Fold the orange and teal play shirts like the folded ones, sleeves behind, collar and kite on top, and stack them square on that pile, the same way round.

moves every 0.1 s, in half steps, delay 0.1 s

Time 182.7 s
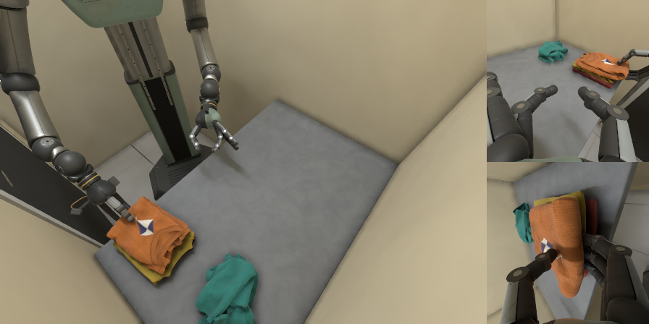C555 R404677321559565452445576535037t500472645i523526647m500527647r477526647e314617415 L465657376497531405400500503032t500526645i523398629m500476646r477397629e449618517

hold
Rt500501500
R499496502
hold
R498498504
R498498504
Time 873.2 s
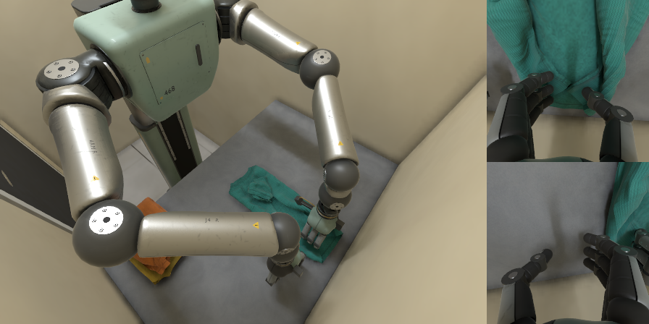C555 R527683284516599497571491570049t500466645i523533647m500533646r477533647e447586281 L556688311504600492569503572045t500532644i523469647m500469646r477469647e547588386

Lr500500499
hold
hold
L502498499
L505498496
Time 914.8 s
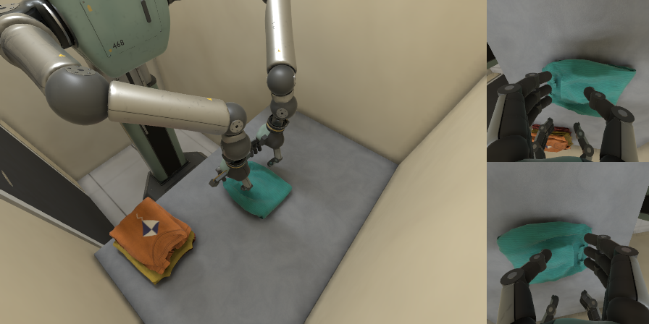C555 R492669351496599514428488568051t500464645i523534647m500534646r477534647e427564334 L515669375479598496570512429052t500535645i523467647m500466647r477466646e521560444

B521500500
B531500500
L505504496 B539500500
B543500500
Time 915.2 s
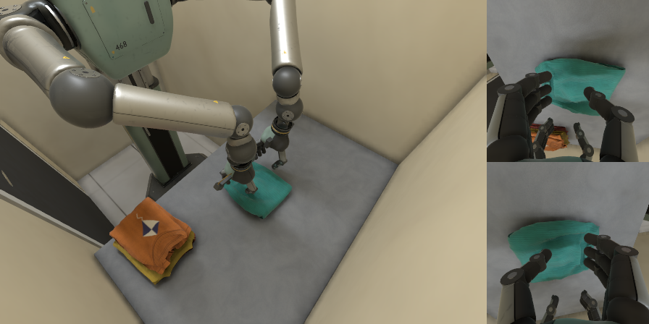C555 R497669346496599513428488568051t500464645i523534647m500534646r477534647e433564329 L520669370480598495570511429052t500535645i523467647m500466647r477466646e527561439

B544500500
B541500499
B535500499
B527500500
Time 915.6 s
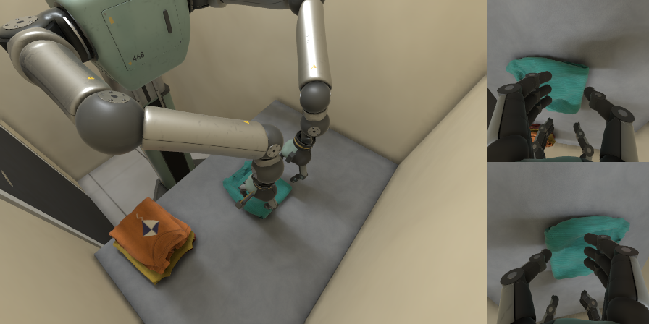C555 R512670333496599514428487568051t500464645i523534647m500534646r477534647e447564316 L535670357479598496570512429052t500535645i523467647m500466647r477466646e541560426

B518500500
hold
hold
R495496504
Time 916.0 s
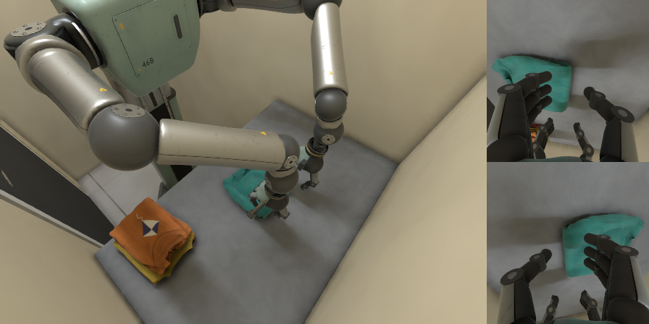C555 R518670327496599514428487568051t500464645i523534647m500534646r477534647e453564310 L541670351479598496570512429052t500535645i523467647m500466647r477466646e547560421

hold
hold
hold
hold
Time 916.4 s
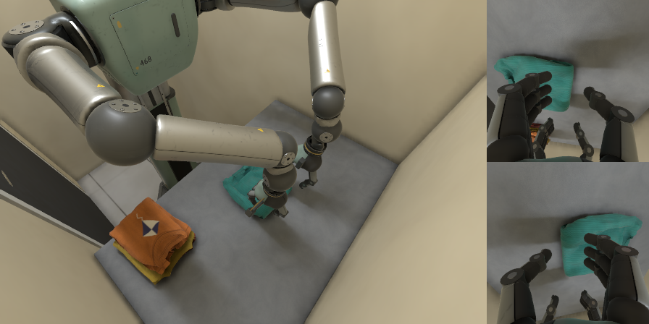C555 R517669328496599514428488568051t500464645i523534647m500534646r477534647e453564311 L541669352480598496570511429052t500535645i523467647m500466647r477466646e547560421

hold
hold
hold
R498506504t500502500i500498500m500498500r500498500 L493506501t500498500i500502500m500502500r500501500
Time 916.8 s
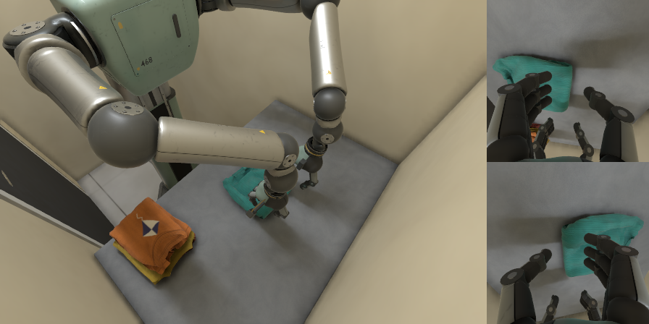C555 R517669328496599514428488568051t500464645i523534647m500534646r477534647e453564311 L541669352479598496570512429052t500535645i523467647m500466647r477466646e547560421

R499516508498500501500i500499500m500499500r500499500 L487518498t500498499i500501500m500501500
R500524513497500503500t500507499i500496500m500497500r500496500 L485524497502500499500t500493499i500503500m500503500r500503500
R499526514t500502500i500498500m500498500r500498500 L485526497t500498500i500502500
R498528513497500503500t500505499i500497499m500497499r500497499 L485528497502500499500t500495500i500503500m500503500
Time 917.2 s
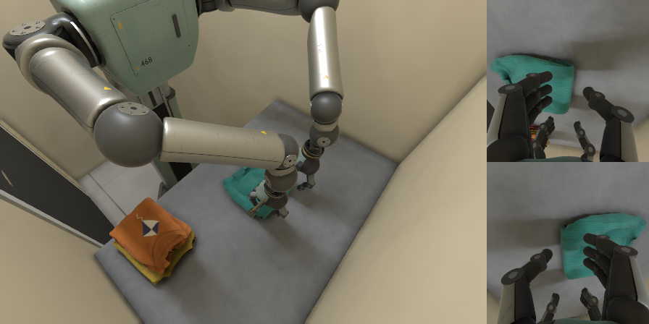C555 R518673329495599513428488569048t500466645i523532647m500532647r477532647e455566312 L539673351480598496570512429048t500533645i523468647m500467647r477467646e547562420

R498528510t500499500i500499500m500499500r500499500 L486530499t500501500i500501500m500501500
R499530508i500501500r500501500 L492530499
R498530504i500501501 L493534501i500499500
R495530504r500501500 L494532502
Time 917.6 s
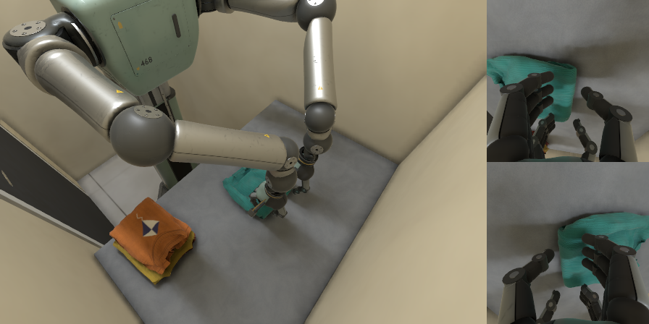C555 R518679331494599511428488569044t500469644i523530646m500531646r477530646e457571315 L537680351480598497570512429044t500531645i523470647m500469647r477469646e545567417

R497526503 L494530502
R498524504 L496526501
R497520503 L497522503502500499500
R498512501 L498512501
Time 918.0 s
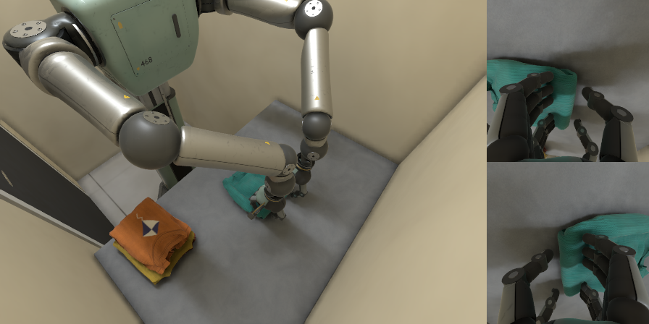C555 R518686332494599511428488569045t500468644i523531647m500531646r477531646e458575317 L536687351480598497570512429045t500532645i523469647m500469647r477469646e544572416

hold
Ri500500499
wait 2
L498500501
R497502500 L498502501
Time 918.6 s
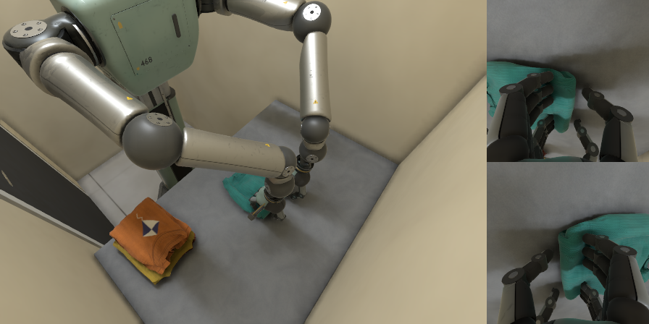C555 R518687332494599511428488569045t500468644i523531646m500531646r477531646e458576317 L536688351481598498570512430045t500532645i523469647m500469647r477469646e544573415

R497504500 L497504503
R496504501 L498504501
R497504503i500499500 L498506501
R498504501 L498506501
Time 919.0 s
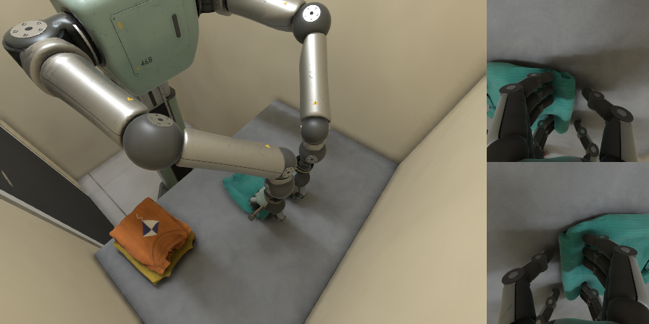C555 R518688332494599511428488569045t500468644i523531646m500531646r477531646e458577317 L536689351480598498570512430045t500532645i523469647m500469647r477469646e543574415

R498504501 L498506501
hold
R497502500 L498502501
R497502500i500499501 L498502501i500501500
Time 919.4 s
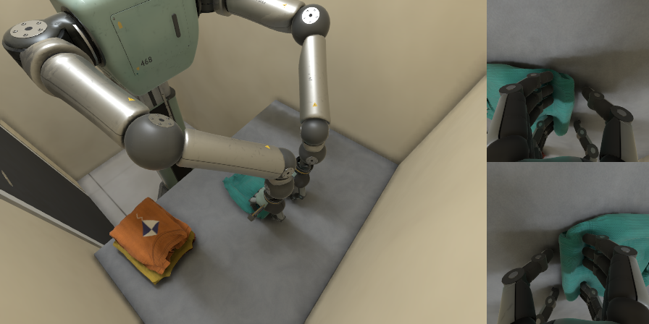C555 R518689332494599512428487569045t500468644i523531646m500531646r477531646e459577318 L536690351480598498570512430046t500532645i523469647m500469647r477469646e543574414

R498504501
Rm500501500 Lr500499500
Rr500499500 Lt500501500
hold
Rr500499501
Lt500501501r500500501
hold
Rr500499500
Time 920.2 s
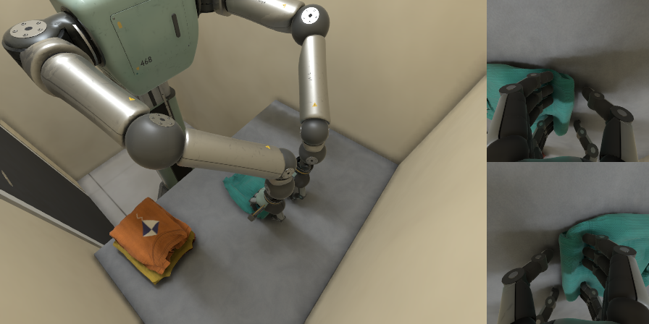C555 R518689332493599512429487569046t500468644i523531647m500531646r477531647e459578318 L536690351480598498570512430046t500532645i523469647m500469647r477469647e543575414

R496502501t500503500i500496500m500497500r500495499 L497504503t500497500i500504500m500504500r500503500
Rt500504500i500495500m500495500r500494499 L495504504t500495500i500505500m500505500r500506500
R495502504i500495500 L494504505t500495500i500505500
R495502504t500504500i500495500m500495500r500495500 Lt500495500i500505500m500505500r500506500
Rt500504500i500495500m500495500r500496500 L495504504t500495500i500505500m500505500r500506500
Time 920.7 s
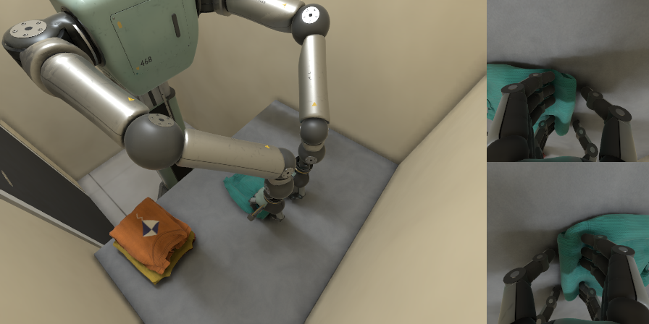C555 R517689332493599512428487569040t500470644i523529647m500528646r477526646e459577318 L536690351481598497570512430040t500530645i523472647m500472647r477473647e543574415

R497502503t500504500i500495500r500496500 L495502504t500495500i500505500m500505500r500506500
R495502504t500504500i500495500m500495500r500495500 L495502504t500495500i500505500m500505500r500506499
Rt500504500i500495500m500495500 L497502503t500495500i500505500m500505500r500506499
R496504501499500498500i500495500m500495500r500496500 L497504503t500495500i500505500m500505500r500506500
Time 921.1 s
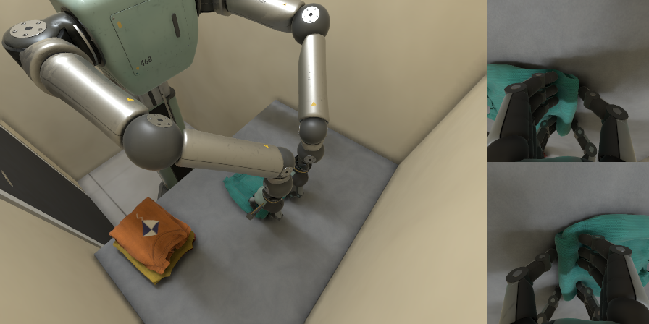C555 R517689333493599512428487569031t500475644i523525646m500524646r477522646e458577317 L535690352480598498570512430031t500524645i523476647m500476647r477479647e544574415

R496504501t500504500m500495500r500495500 L497504503t500495500i500505500m500505500r500505500
R497504503i500495500m500495500 L495504504t500495500i500505500m500505500r500505500
R497506503t500504500m500495500r500495500 L497506503t500495500i500505500m500505500r500506500
R496506501i500496500m500495500r500495500 L497506503t500495500i500505500m500505500r500506500
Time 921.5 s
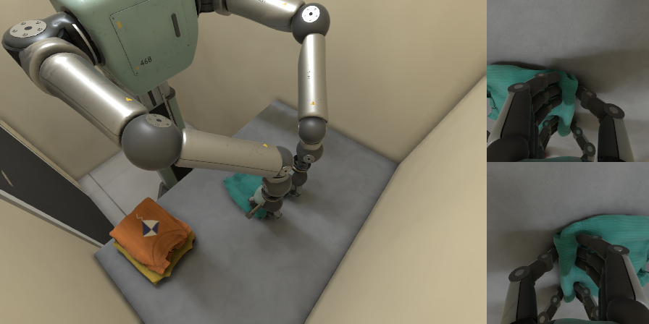C555 R516689333493599511428487569023t500478644i523522646m500519647r477518647e458577317 L534690353480598498570513430021t500519645i523479647m500480647r477484647e544574415

R496506501t500504501i500496501m500495500r500495500 Lt500495500i500505500m500505500r500506500
Ri500496501m500494500r500495500 L498506501t500495500i500505500m500505500r500507499
Rt500504500i500496500m500494499r500495500 Lt500494500i500506500m500505500r500507499
R499506498t500506500i500495500m500494500r500495500 Lt500494500m500506500r500507500
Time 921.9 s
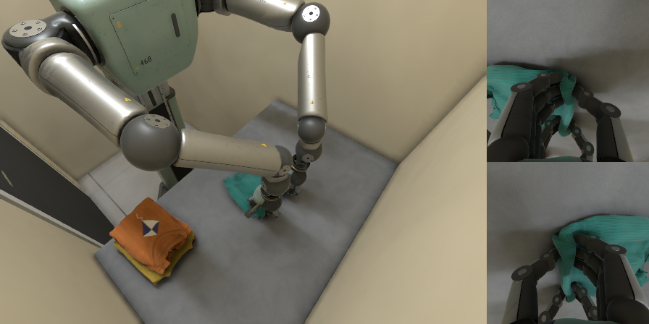C555 R516689334493599511428487569017t500481645i523519647m500516647r477514647e458577317 L534690353480598498570513430014t500515645i523482647m500483647r477490647e544574416

Ri500499500m500493500r500494500 L500506500t500493499i500501499m500501499r500506499
R499506498t500506499m500493499 Lt500497499m500501499r500507499
Rt500507500m500497499r500494500 L499506498t500494498i500504499m500504499r500505498
Rt500501499r500494499 Lt500489495i500507498m500508498r500507496
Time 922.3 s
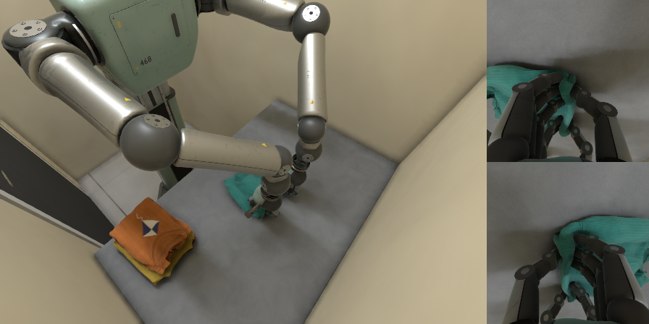C555 R516689334493599511428487569011t500484646i523518647m500513648r477509647e458577317 L534690353480598498570513430011t500512646i523483647m500483647r477493648e544574416

Rr500493499 Lt500484492i500510497m500511497r500509495
R497506500t500503499m500496499r500498499 Lt500484492r500509496
Rt500510497i500496499m500493498r500496498 Li500507498
Rt500516494i500493498m500490496r500494497
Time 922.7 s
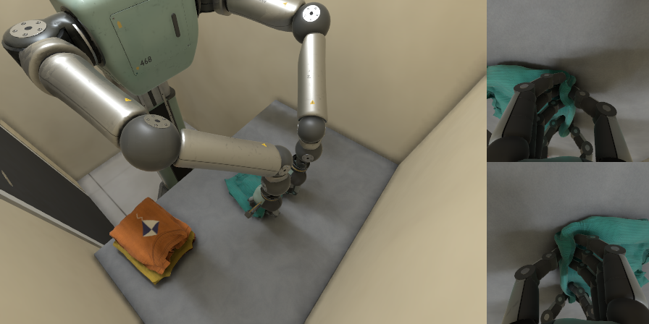C555 R516689334494599511428488569011t500484645i523518647m500513648r477505647e458577317 L533690353480598498570513430006t500509644i523488645m500485647r477495646e544574416

Rt500517492i500492497m500489495r500492496
Rt500515493i500493498
R497498500m500489496 L498498501
R496488501499500498500 L498490501499500498500
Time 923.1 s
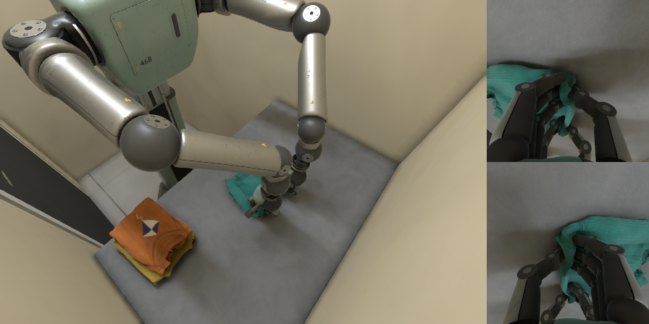C555 R516689334494599511428488569006t500489644i523514645m500513647r477504646e458577317 L533690353480598498570512430006t500508644i523489645m500485647r477495647e544574416

R496480501497500497500 L497482503
R496474501 L498474504497498497500
R494470502496500498500t500513494 L498468504
R495466504496500498500 L497466503
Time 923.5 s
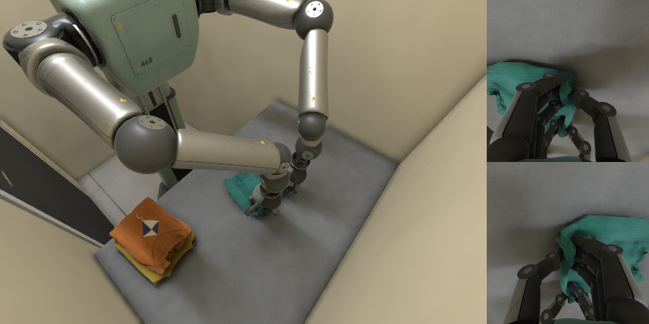C555 R515685334495599510428489569006t500490644i523513645m500513648r477504646e456574314 L533687353481598497570511430005t500508644i523491645m500485647r477496646e546572418

R495464504497500497500 L497464503499500498500
R496462501496500495500 L497462503
R496460501496500495500 L498460501497500497500
R496458501496500495500 L498460501
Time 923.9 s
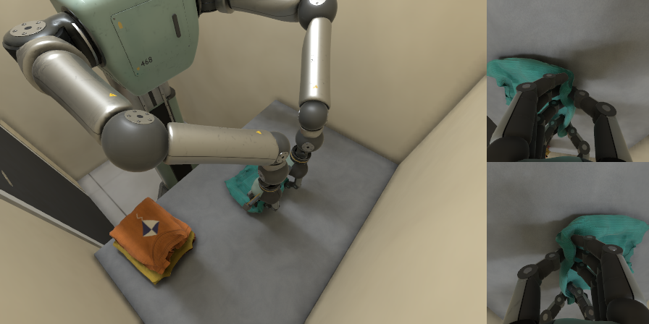C555 R515678334497600507428493569006t500490644i523513645m500513648r477504646e454569312 L533680353482598496571510430005t500508644i523491645m500485647r477496646e547567420

R497456500495500497500 L498456501496498498500
R497454500493500495500 L497454503496496498500
R500452500492498494500 L498452501496496495500
R500452497491498492500 L499454498495498494500
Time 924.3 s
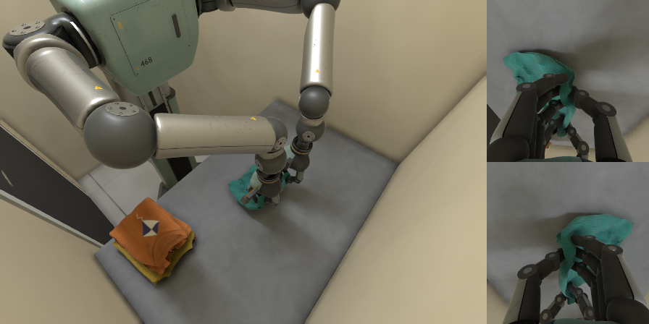C555 R515669334501600503428498569006t500490644i523513645m500513648r477504646e452563310 L533670353484598493572506430005t500508644i523491645m500485647r477496646e549561424

R500450494491498492500 L499452496493498495500
R499450493492498491500 L500452497495496497500e501472510
R500452494492498491500 L499452496495496497500e498470507
R501452492491498492500 L500452494495496494500
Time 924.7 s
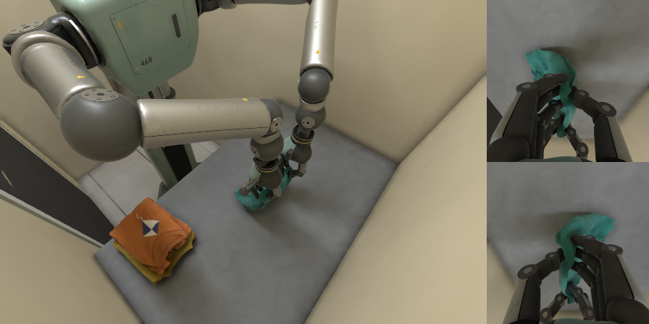C555 R516658333507600497427507568006t500490644i523513645m500513648r477504646e449556308 L534660352488599488573501432005t500508644i523491645m500485647r477496646e550555428

R502452490491498492500e494468502 L500452494495496494500
R503454492491496492500e490464501 L502452493495494497500
R502458490493494492500 L502456493495494497500
R504458486493494492500 L499458490495492497500
